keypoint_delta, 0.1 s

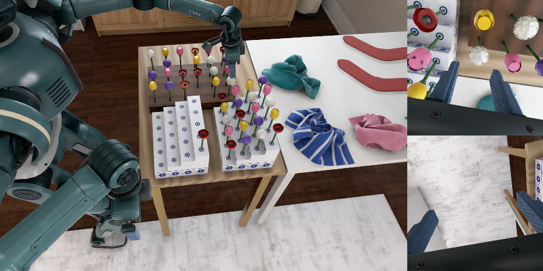R -129 627 223, 0 100 0, -12 0 99, 110. L 129 750 796, 14 99 0, -5 1 100, 44. Base. Camera 945, 3 83 56, 100 -3 0

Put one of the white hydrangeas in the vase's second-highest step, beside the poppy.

R500500500 L502512504500500504501500495 B500500500
